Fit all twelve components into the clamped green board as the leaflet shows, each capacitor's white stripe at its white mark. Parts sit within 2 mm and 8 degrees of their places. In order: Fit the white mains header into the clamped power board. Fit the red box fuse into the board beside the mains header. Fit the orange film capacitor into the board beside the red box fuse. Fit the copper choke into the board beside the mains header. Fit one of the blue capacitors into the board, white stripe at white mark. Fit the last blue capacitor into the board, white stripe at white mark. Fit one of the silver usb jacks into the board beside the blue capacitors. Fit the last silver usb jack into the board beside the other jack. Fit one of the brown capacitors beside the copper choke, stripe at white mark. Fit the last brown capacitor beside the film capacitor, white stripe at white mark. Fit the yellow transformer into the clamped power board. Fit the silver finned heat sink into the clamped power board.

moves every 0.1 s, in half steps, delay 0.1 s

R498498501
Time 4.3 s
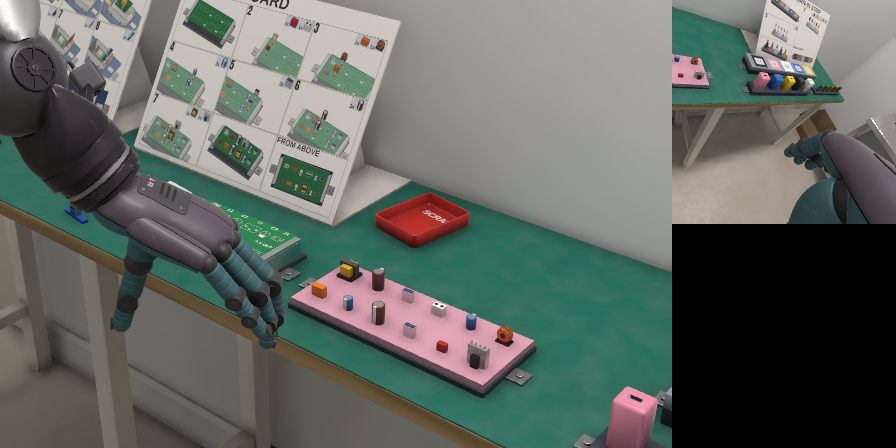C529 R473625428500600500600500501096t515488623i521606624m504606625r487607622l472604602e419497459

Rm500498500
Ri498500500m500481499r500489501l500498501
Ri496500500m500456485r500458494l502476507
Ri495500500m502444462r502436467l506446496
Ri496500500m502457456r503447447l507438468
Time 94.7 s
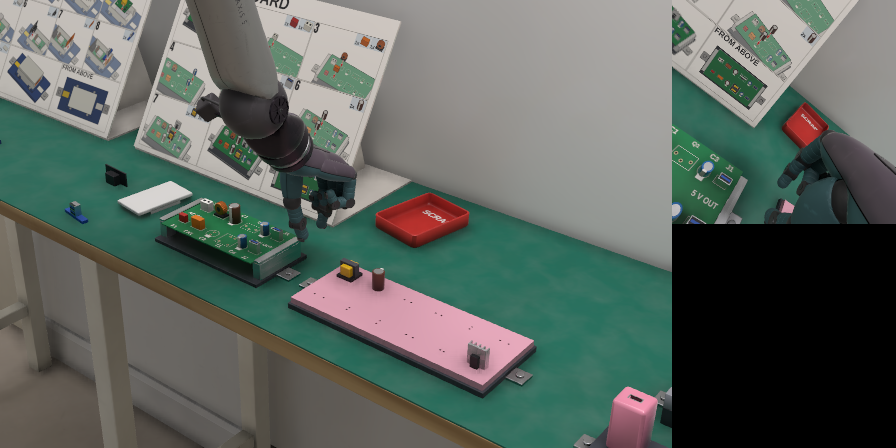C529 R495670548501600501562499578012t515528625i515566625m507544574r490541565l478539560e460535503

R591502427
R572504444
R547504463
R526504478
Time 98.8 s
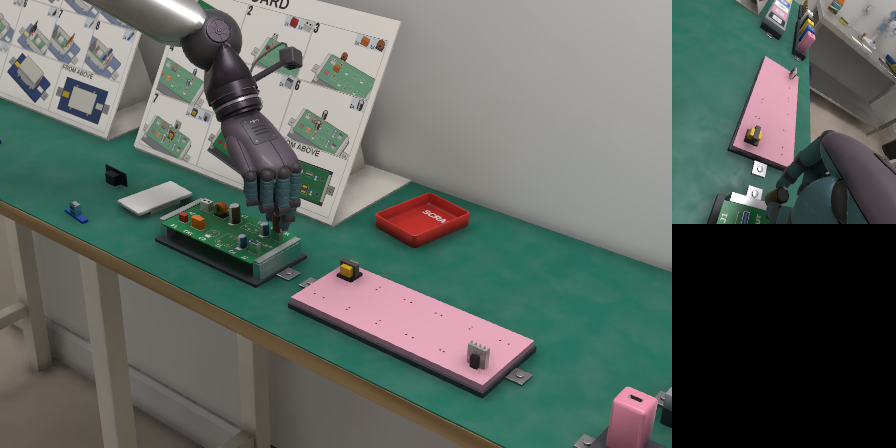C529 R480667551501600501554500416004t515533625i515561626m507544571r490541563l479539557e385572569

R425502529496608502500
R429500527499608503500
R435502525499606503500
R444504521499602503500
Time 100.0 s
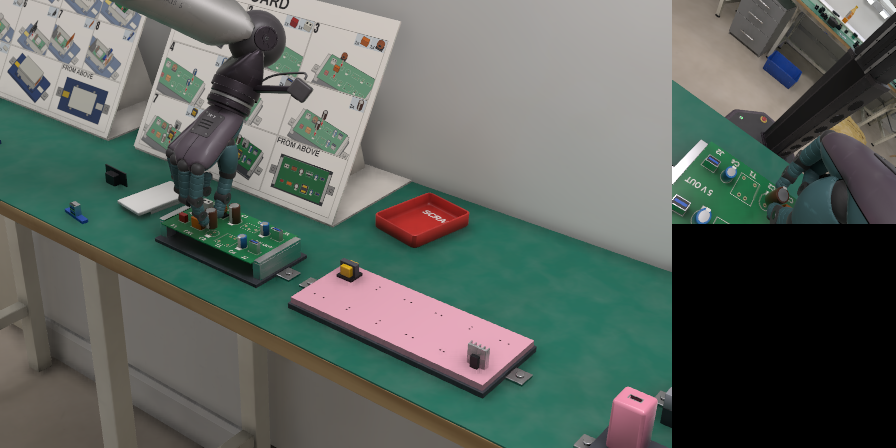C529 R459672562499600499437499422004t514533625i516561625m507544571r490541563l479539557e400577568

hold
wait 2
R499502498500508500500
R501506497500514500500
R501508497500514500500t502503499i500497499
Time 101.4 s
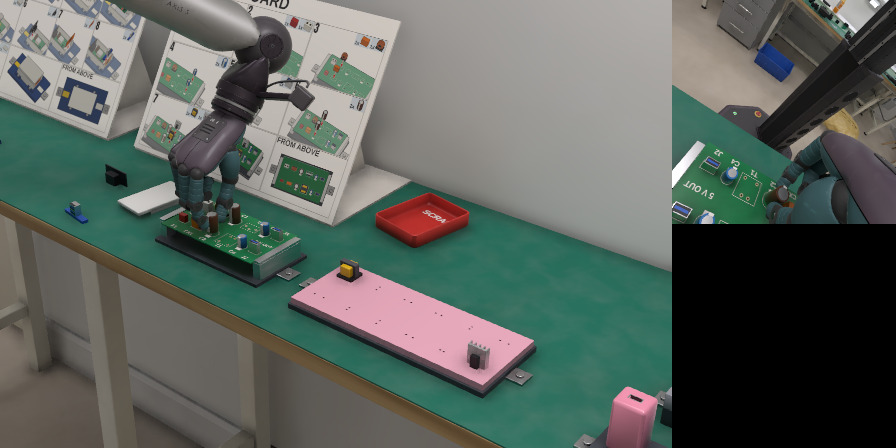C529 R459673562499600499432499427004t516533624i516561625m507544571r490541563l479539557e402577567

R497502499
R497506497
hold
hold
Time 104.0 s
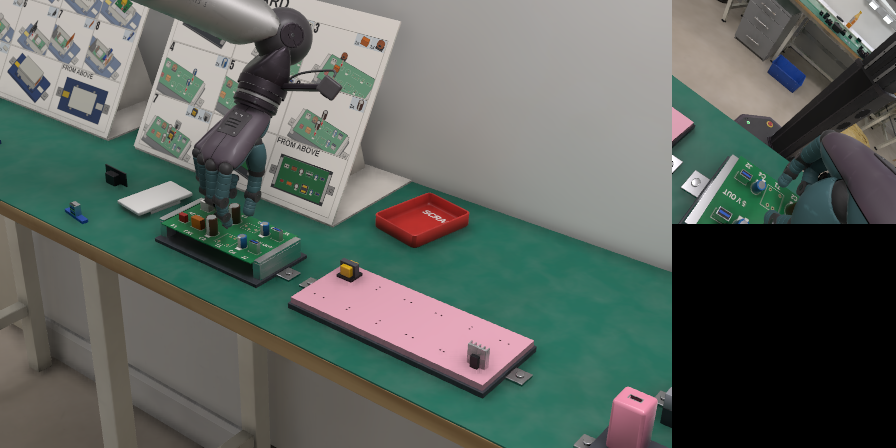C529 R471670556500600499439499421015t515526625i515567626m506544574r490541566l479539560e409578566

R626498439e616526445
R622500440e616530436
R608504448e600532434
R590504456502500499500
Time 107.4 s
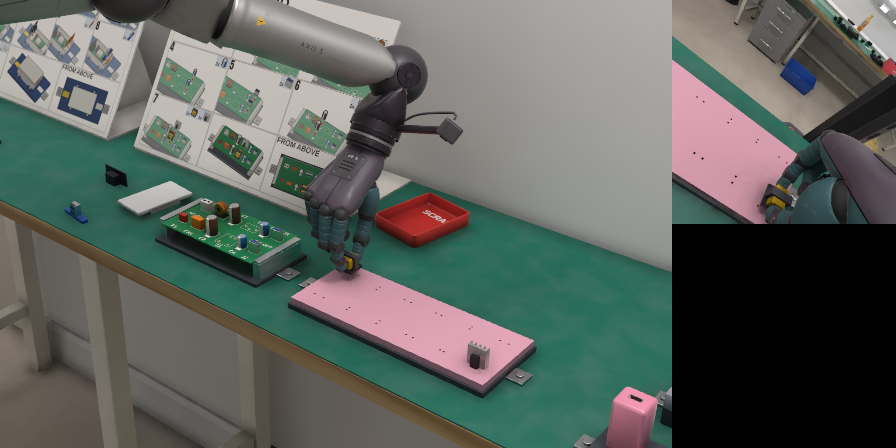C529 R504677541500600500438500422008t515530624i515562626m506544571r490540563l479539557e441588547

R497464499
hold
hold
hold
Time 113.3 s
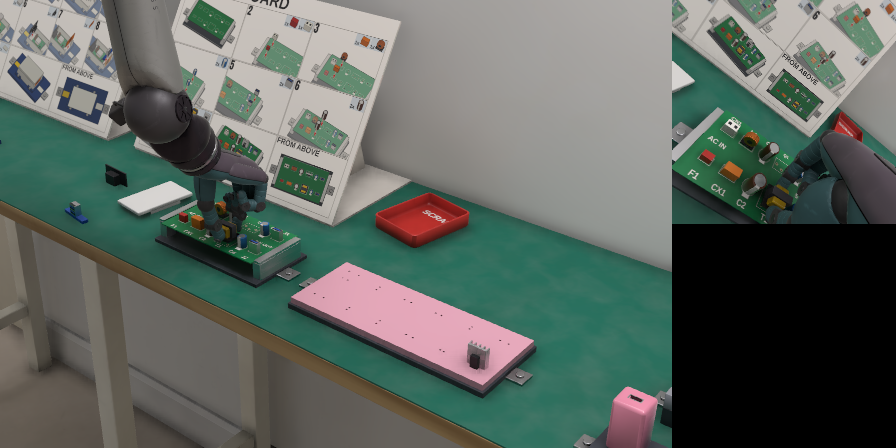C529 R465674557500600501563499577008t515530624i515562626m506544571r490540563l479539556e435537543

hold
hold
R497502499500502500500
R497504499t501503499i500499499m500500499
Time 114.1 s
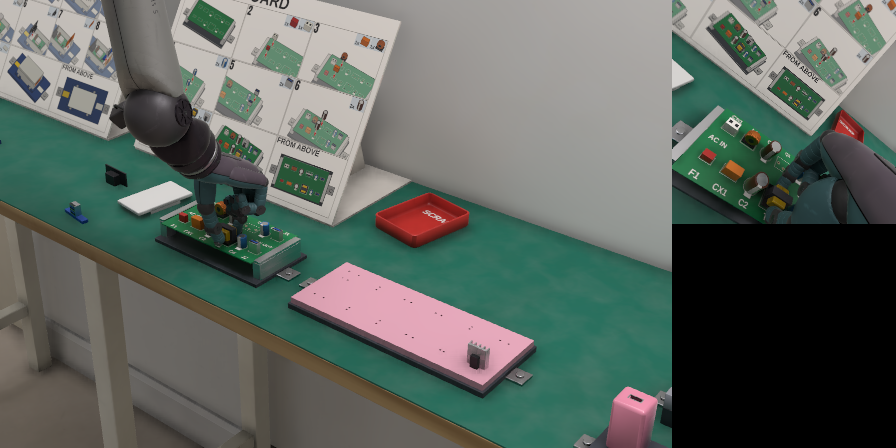C529 R465676557500600501564499577009t515529625i515563626m506544571r490540563l479539556e435538543

hold
Rt500499500m500499501r500500501l500500501
Rr500500502l500500502
R497496499m500500501
R497486499m500500501r500500502l500500502
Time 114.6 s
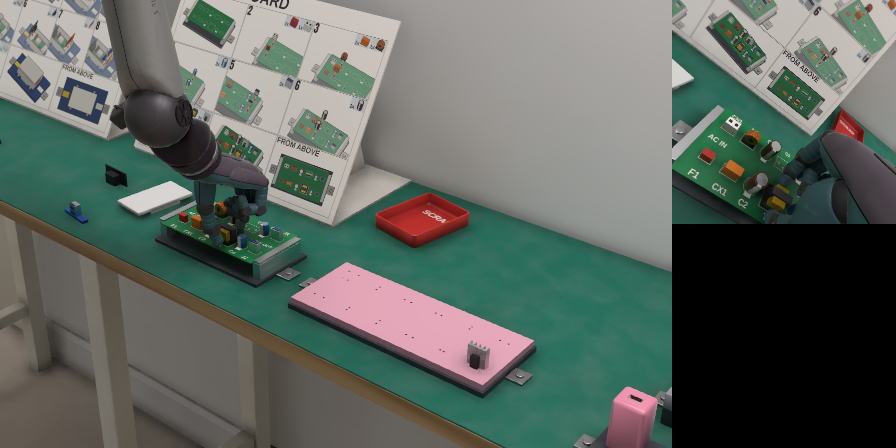C529 R465676557500600501564499577014t515526624i515566626m506544573r490540564l479539558e435539543

R498474496m500500501r500500502e488478496
R507466491
R518466480t501501500i500499500
R541474463t501504499i500496499m500500499r500500499l500500499
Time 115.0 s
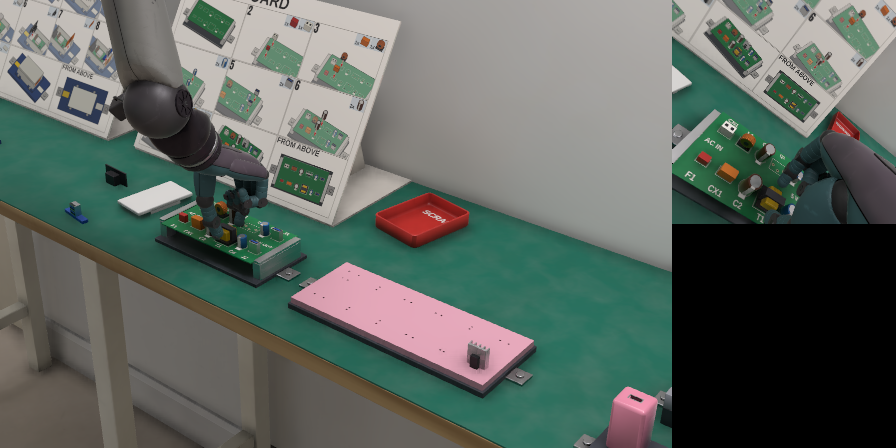C529 R465673556500600501564499577014t515526624i515567626m506544574r490540566l479539559e434536543

R563486443t501503500i500497500m500500501r499500500l500500501
R585494428i500497499m500500499r500500499l500500499
R595498417t500501500m500500499r500500499
R601500410i499500500m500500501r500500501l501500500e569510421
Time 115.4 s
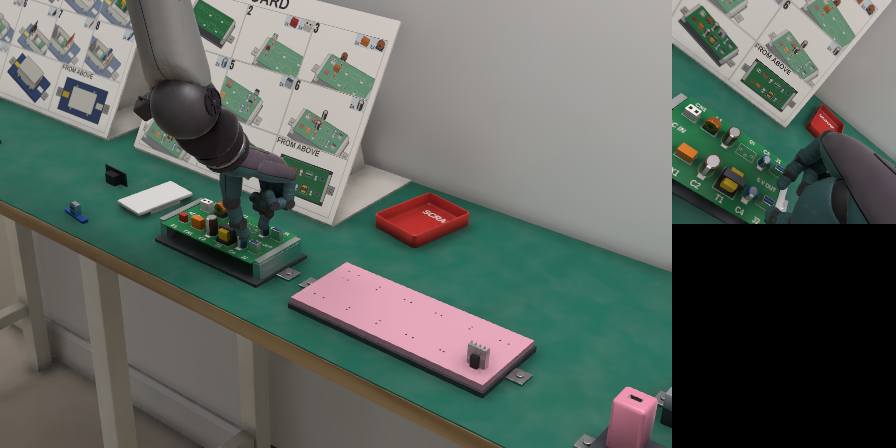C529 R474670549500600501564499577010t515529624i516564625m506544574r490540566l478539559e441533535

R603498409m500500501r500500501
R605498409
R605498409
R605498409500498500500
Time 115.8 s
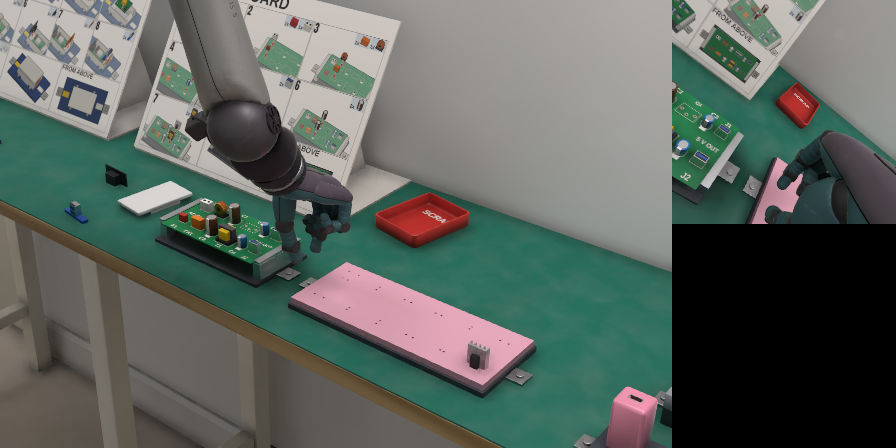C529 R494670533500600501564499577009t516530624i515564625m506543574r490540566l479539559e452535521

R603498409e543528432
R605498409
R603498409
R603498409
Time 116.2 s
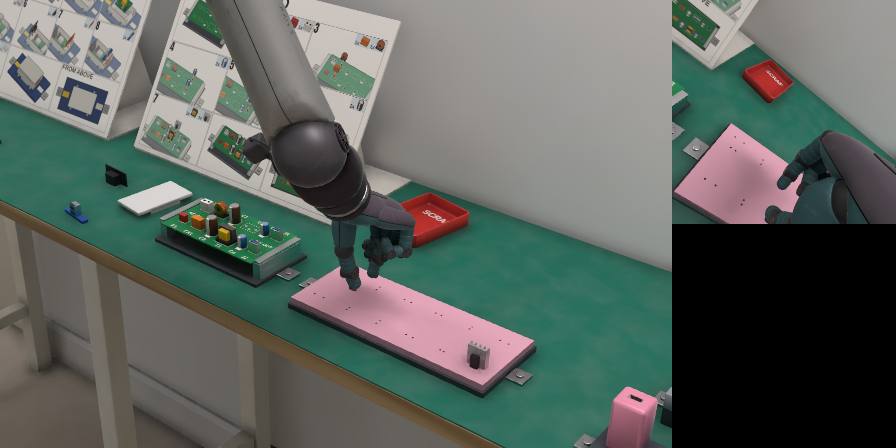C529 R509670520500600501563499578009t516530624i515564625m506543574r490540566l479539559e459539509

R603498409
R603500409
R600500413
R585504423
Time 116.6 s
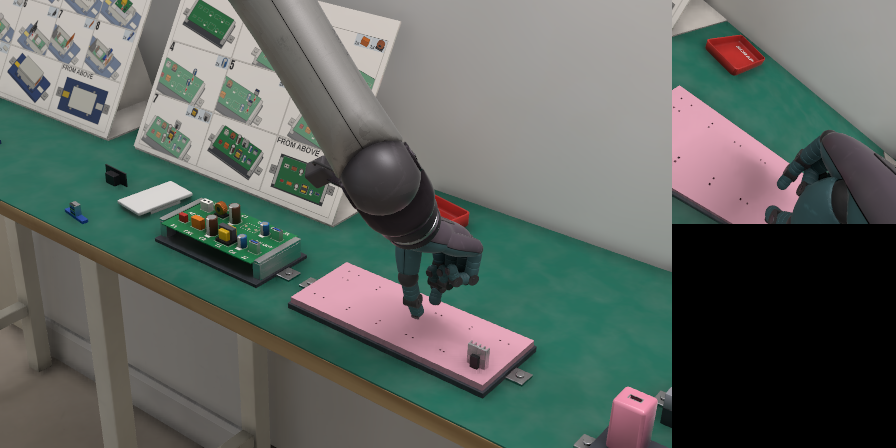C529 R529670503500600501563500578009t516530624i515564625m506543574r490540566l479539559e465546500

R568506439497500499500
R544506460
R524504479
R511502489
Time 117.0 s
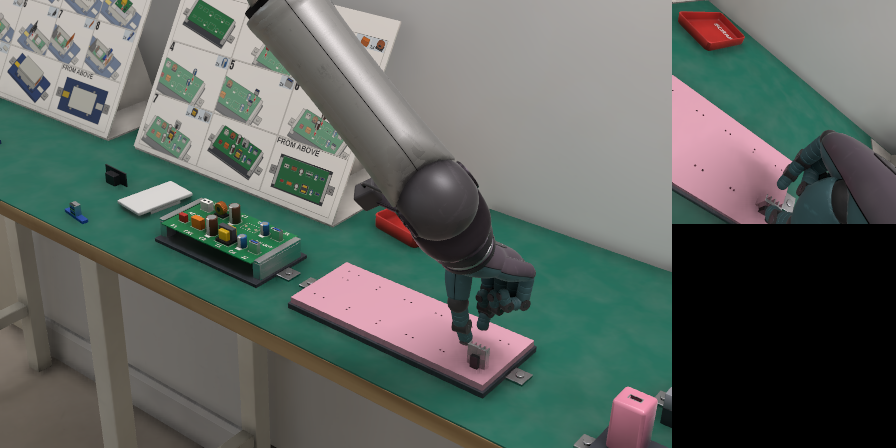C529 R540671494500600500563500578009t516530624i515564625m506543574r490540566l479539559e469556494

hold
hold
R497498499
hold
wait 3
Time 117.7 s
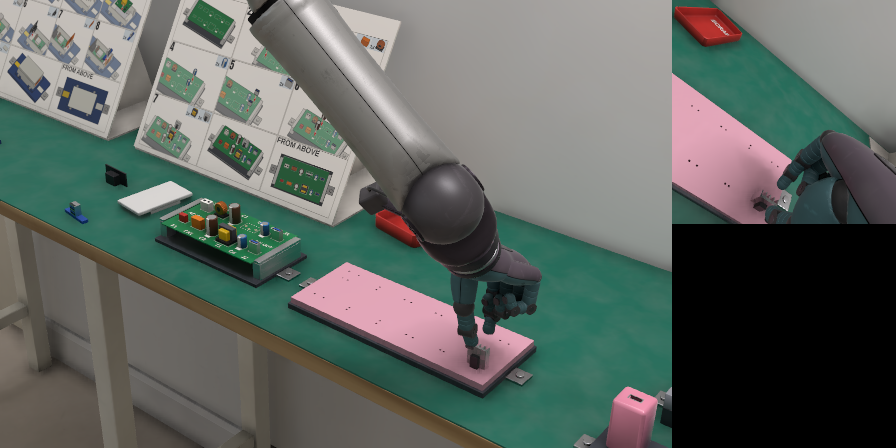C529 R541671493500600500563500578009t516530624i515564625m506543574r490540566l479539559e469557494

R496498502
hold
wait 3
R499514498
R498528496502498499500
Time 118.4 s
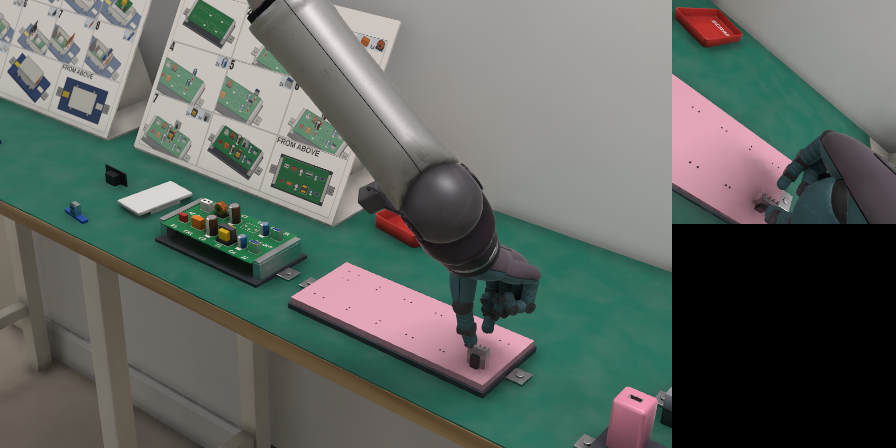C529 R540671494500600500563500578009t516530624i515564625m506543574r490540566l479539559e469557494

R497538497
R497536499
R497528499500500500500
R497518499
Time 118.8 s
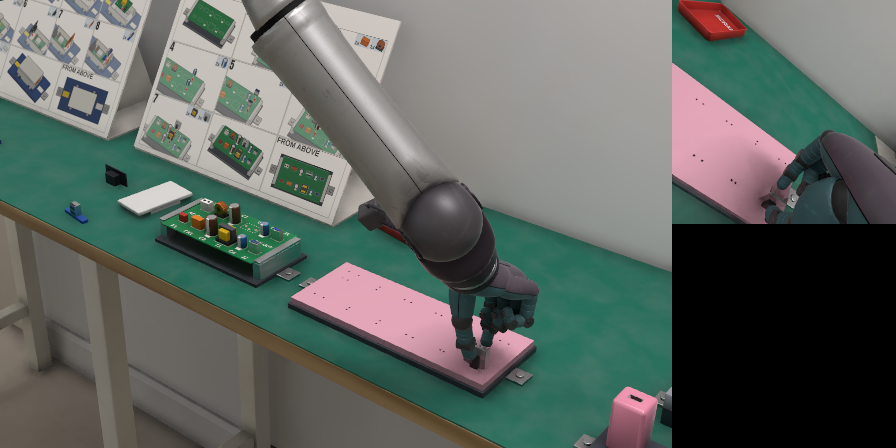C529 R540676493500600500562500578009t516530624i515564625m506543574r490540566l479539559e470561493

hold
R499502498
hold
Rt500504500i501495500
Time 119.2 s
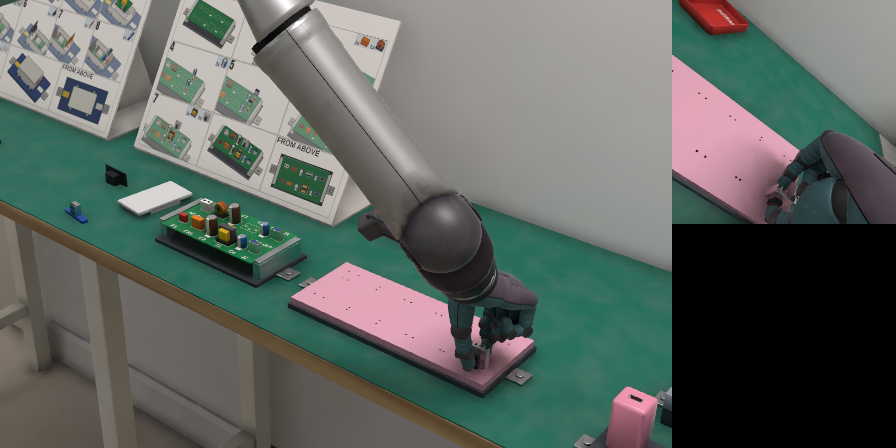C529 R540679493500600500562500578009t516530624i515564625m506543574r490540566l479539559e470563492

hold
Ri501495500
Rt499503500i500495500
Rt499501500
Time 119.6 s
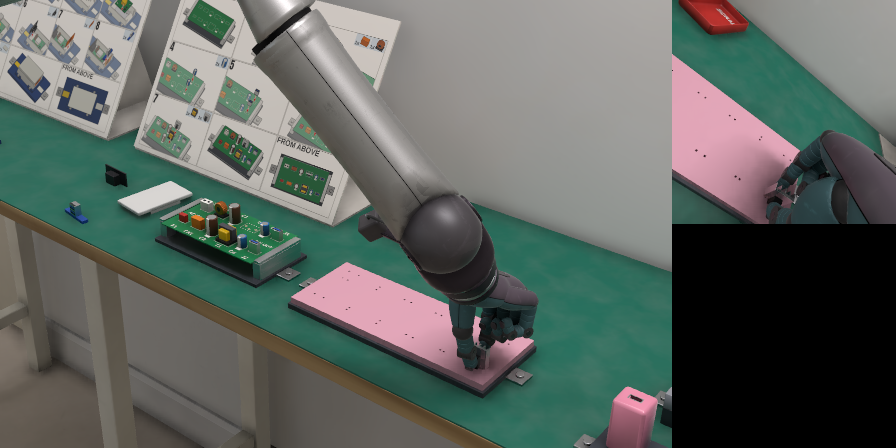C529 R540679493500600500562500578004t516533624i516560626m506544574r490540566l479539559e470563492

Rt500501500i500497499m500500499r500500499
R497492499t501502499m500500498r500500498l500500499
R497478499t501505499i501496499m500500497r500500497l500500498
R493454505
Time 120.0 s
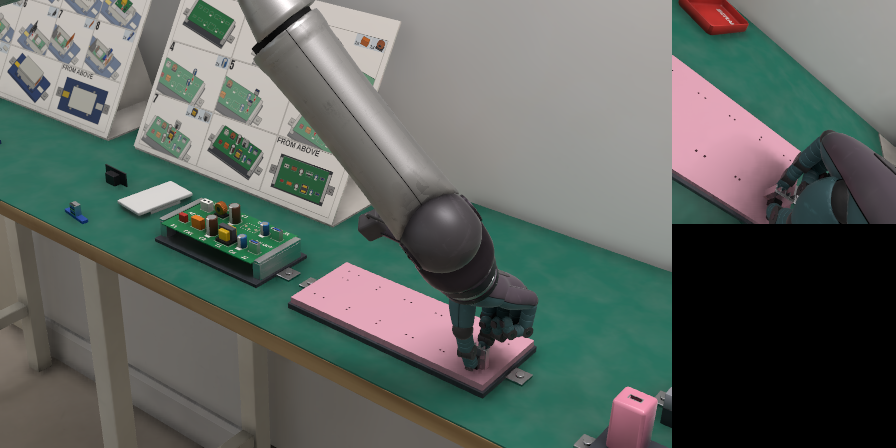C529 R540679493500600500562500578003t515533624i516558625m506544573r490540565l479539559e470563492

R485428515m500500498
R464416534
R441418557
R420438579
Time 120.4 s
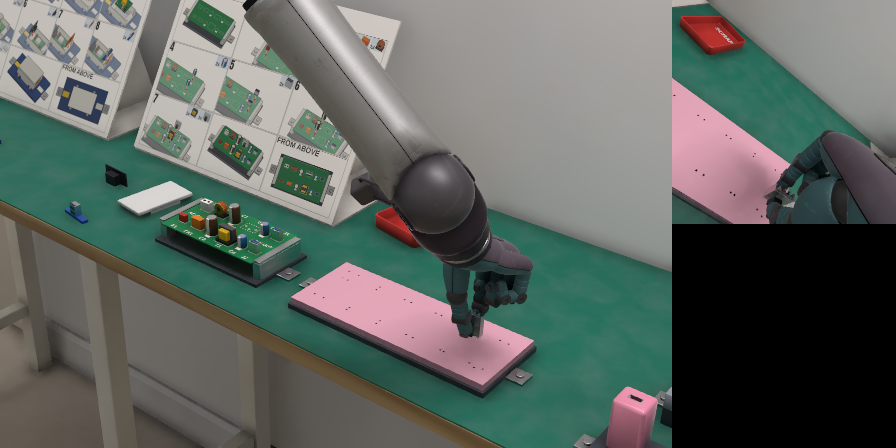C529 R538668497500600500563500578003t515534624i516558626m506544571r490540563l479539557e468554495

R406464596
R400484603
R396494604
R396498604
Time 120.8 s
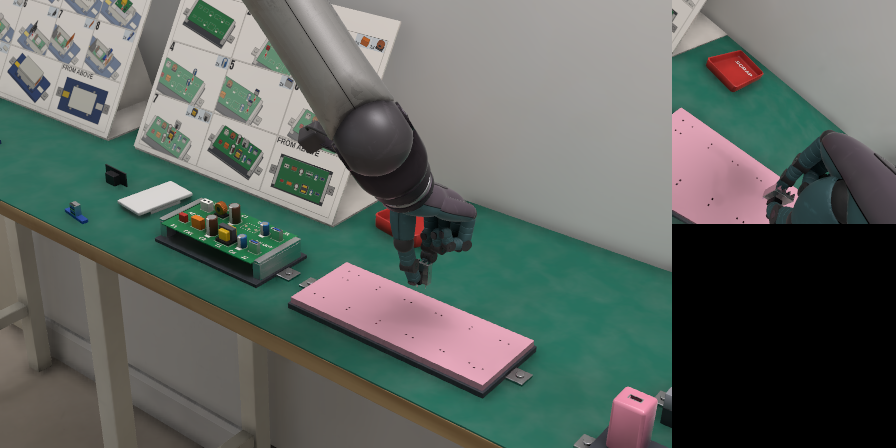C529 R523662512501600500563500578003t515534624i516558626m506544571r490540563l479539557e461539504

R395498602
R396498604
R396498604
R396500604
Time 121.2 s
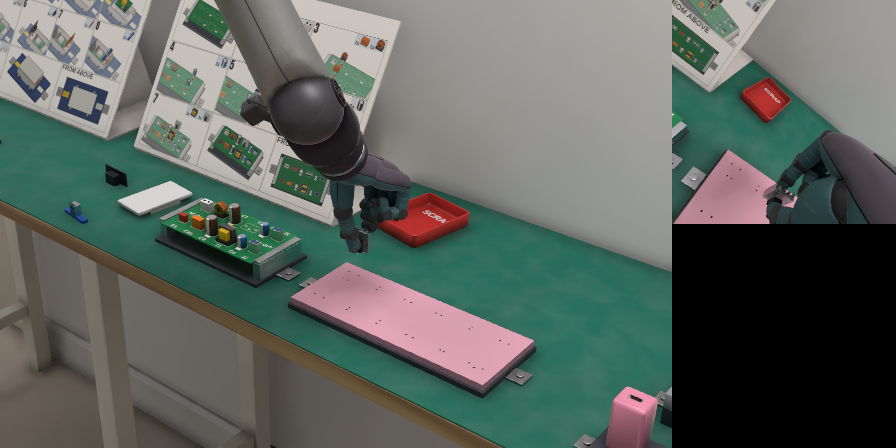C529 R506662530500600500563500578003t515534624i516558626m506544571r490540563l479539557e454532512

R396500604502500499500e444484578
R395500602e436488585
R395498602e428490587
R398504599e427498585
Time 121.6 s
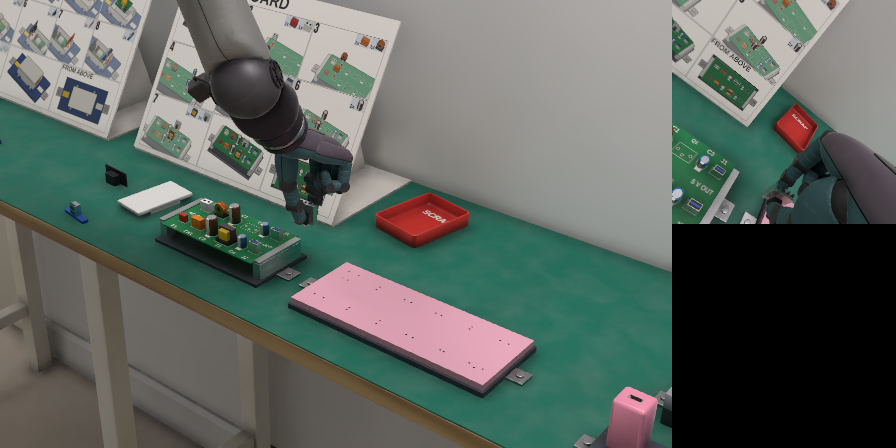C529 R489662547501600501563499578003t515534624i516558626m506544571r490540563l479539557e445528525

R407514593e428510582
R421532576
R444548554
R466554532
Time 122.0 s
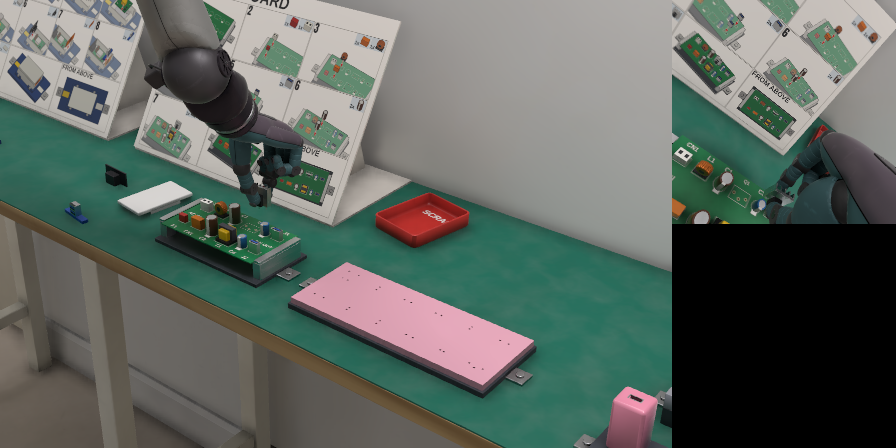C529 R475665562501600500563499578003t515534624i516558626m506544571r490540563l479539557e434529538

R485546515
R493532505
R496514500502500499500
R497504499
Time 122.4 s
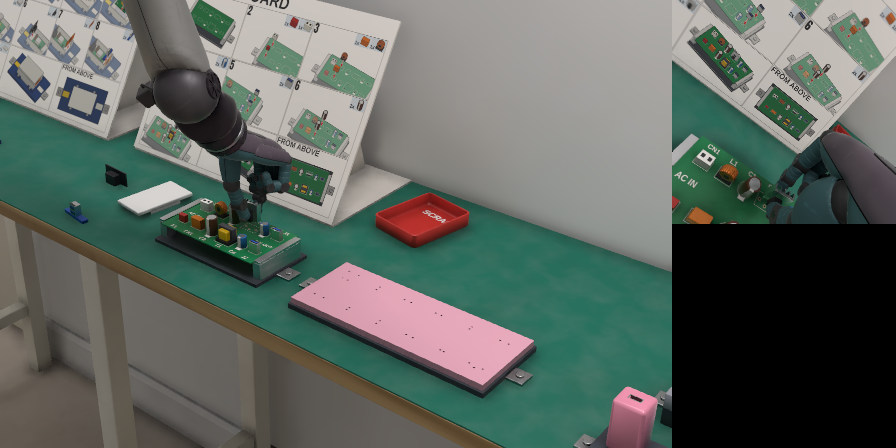C529 R472673565501600501563499578003t515534624i516558626m506544571r490540563l479539557e432536545

hold
hold
R499502498500502500500
R499504498500506500500
R499508498
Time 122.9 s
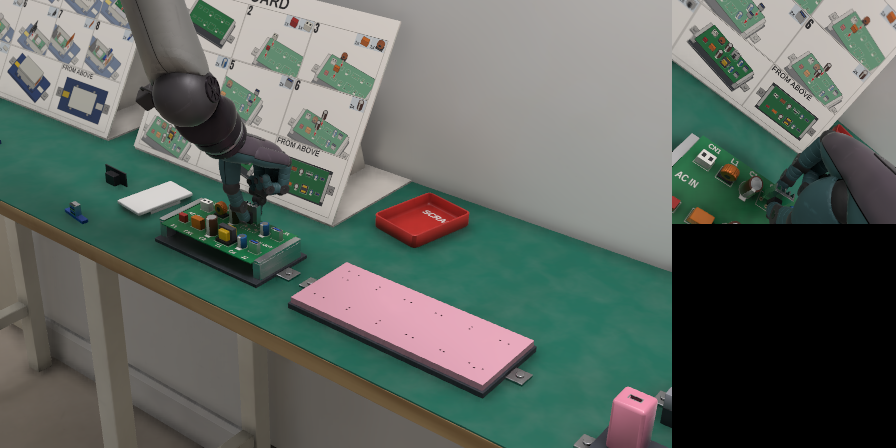C529 R472673566501600501563499578003t515534624i516558626m506544571r490540563l479539557e432537545

R497510499
hold
hold
hold
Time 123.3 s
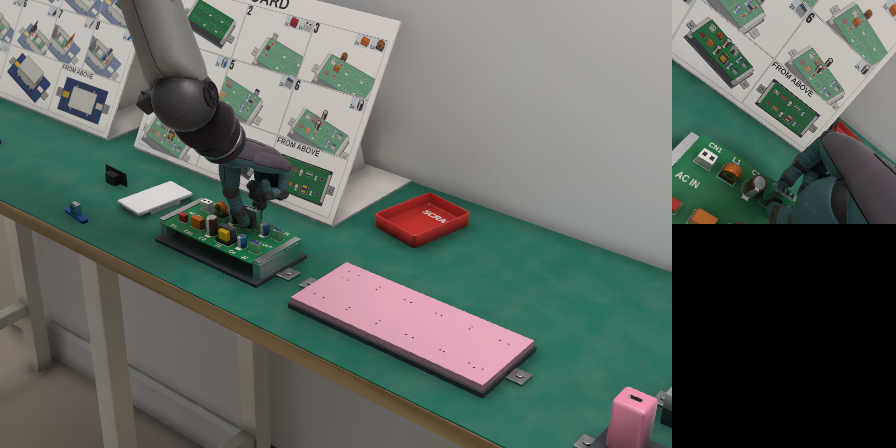C529 R472675566501600501565499576003t515534624i516558626m506544571r490540563l479539557e432539546

R499498498
hold
hold
hold
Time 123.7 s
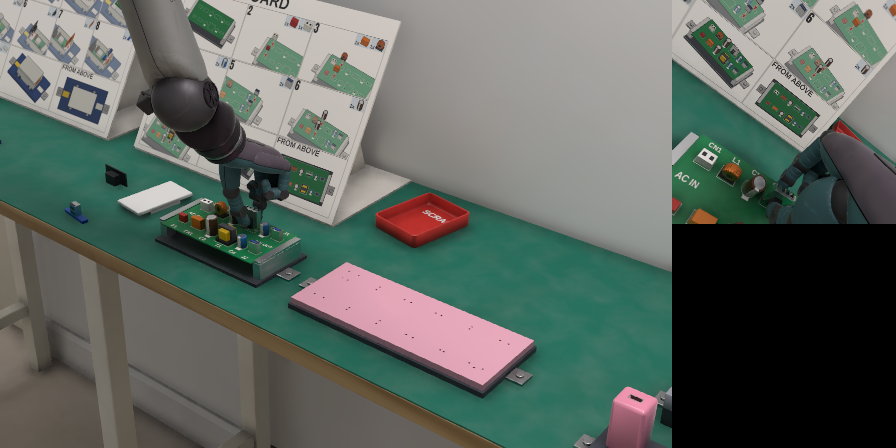C529 R472675566501600501565499576003t515534624i516558626m506544571r490540563l479539557e432539546

R499500498
Rt501502500i500497499l500500499
Rt500501500i500499500l500500499
R497500497t500499500i500501500l500500501
Rt500497500i500504500l500500501
Rt500495500i500505500
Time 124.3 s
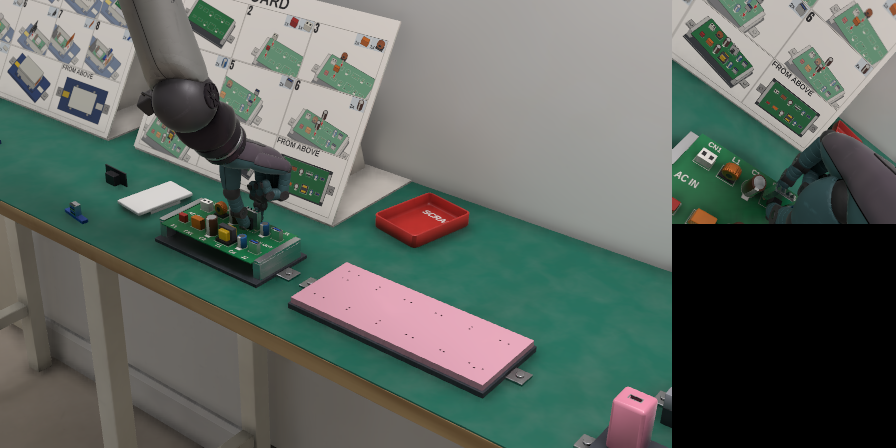C529 R472675566501600501565499576004t515532625i516559626m506544571r490540563l479539557e432539546

hold
Rt500499500i499504500m500500502r500500501l500500501
Ri499501499r500500502
Rm500500502l500500502
Rm500500502r500500502
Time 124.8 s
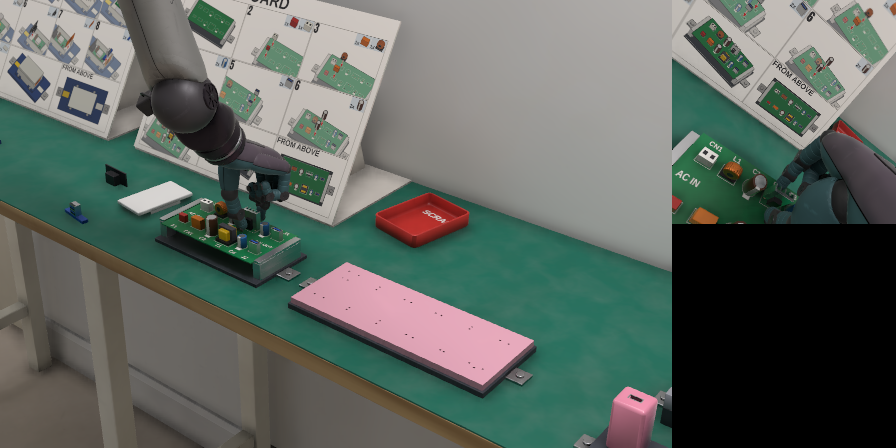C529 R472675565501600501565499576010t515529625i516564626m506544571r490540563l478539558e432540547

hold
R499492498
R499482498
R499468498
R499452498
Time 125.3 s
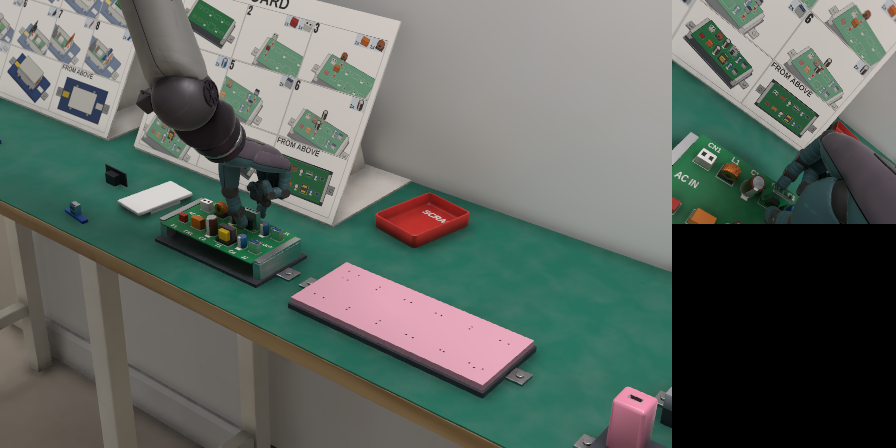C529 R472674565501600501565499576010t515529625i515564625m506544574r490540566l478539560e432539546

R497438493
R498424484t500495500i500506500
R498418468t500494500e485424454
R498416453e488422444
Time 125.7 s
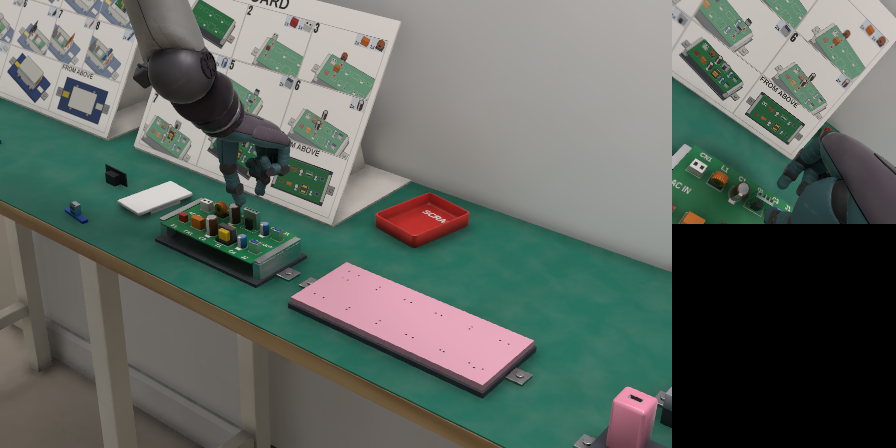C529 R472664564501600501565499576013t515527625i515566625m506544574r490540566l478539560e430530542

R499422435e492426438
R499430425
R498444423
R498456427
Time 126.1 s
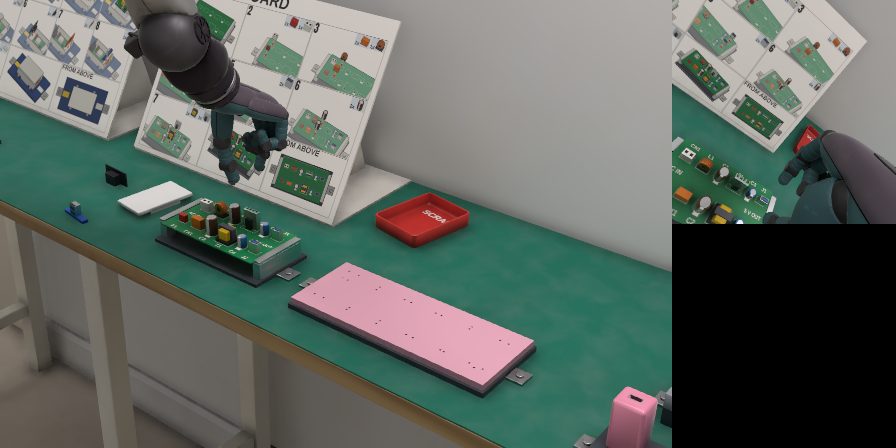C529 R472651554501600501565498576018t515524625i515569625m506544574r490540566l478539560e428518532

R497470441
R497480456
R498490475
hold
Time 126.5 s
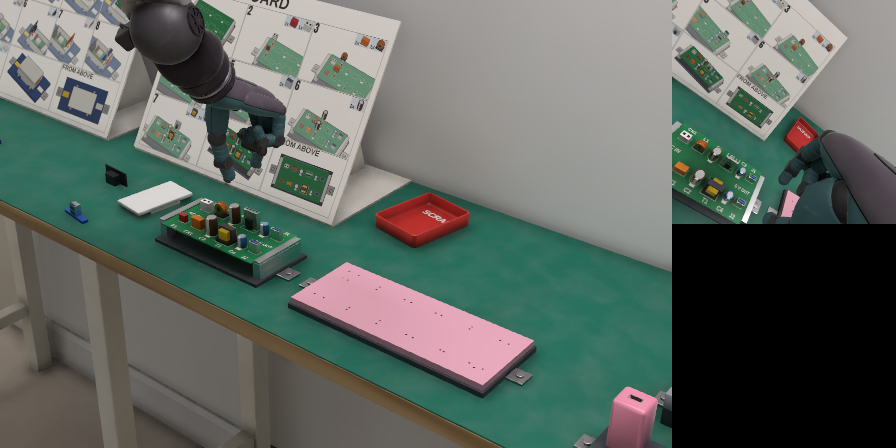C529 R472646545501600501565499576018t515524625i515569625m506544574r490540566l478539560e429512524

hold
R498498496
hold
hold
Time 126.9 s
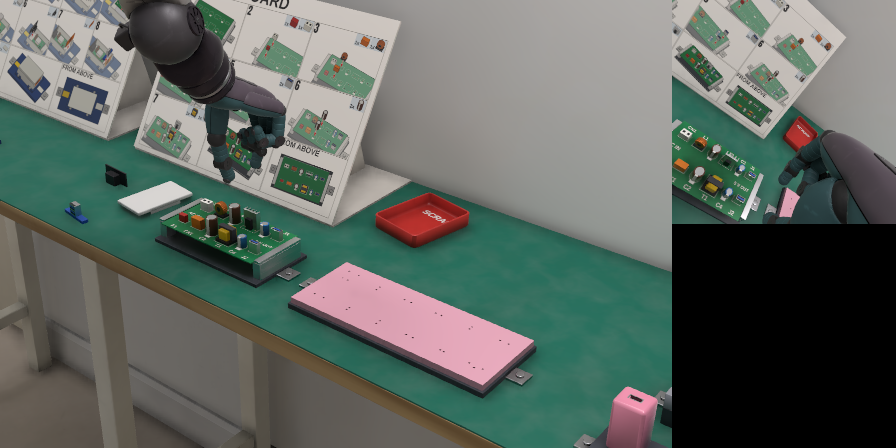C529 R472646544501600501565499576018t515524625i515569625m506544574r490540566l478539560e429511523

hold
hold
R498500496
hold
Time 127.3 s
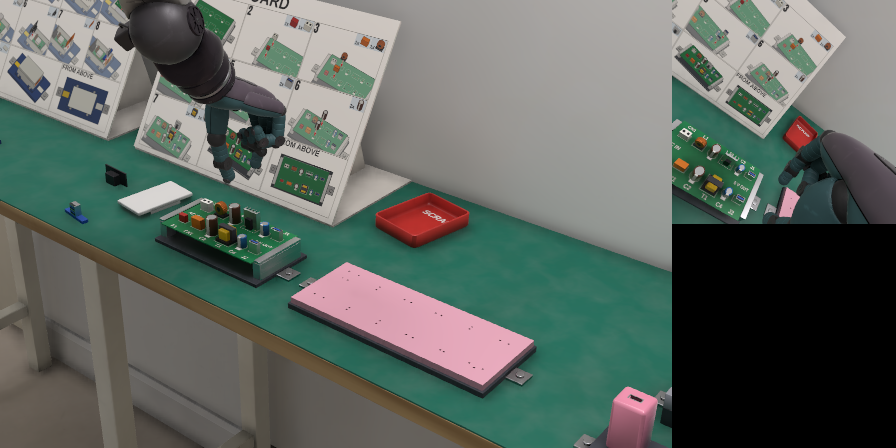C529 R472646544501600501565499576018t515524625i515569625m506544574r490540566l478539560e429511523

hold
hold
hold
hold
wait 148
done
